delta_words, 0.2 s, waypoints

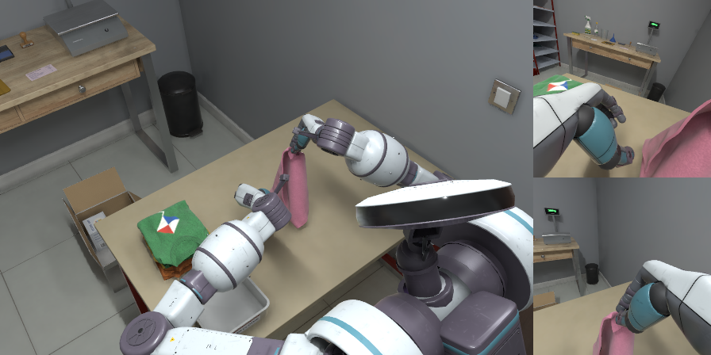R 35 1010 1159, -46 86 21, 15 -16 98, 0, tips 19 46 153, 25 65 155, 5 62 154. L -75 1142 1073, 29 73 62, 91 -1 -41, 49, tips 21 -23 153, 30 -93 154, 6 -93 154. Base. Camera 1307, -4 70 71, 100 5 0

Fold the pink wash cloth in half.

R right 0t505529488i504478491m501492496 L right 0 tipaway 0 open 1t500500500m500500500
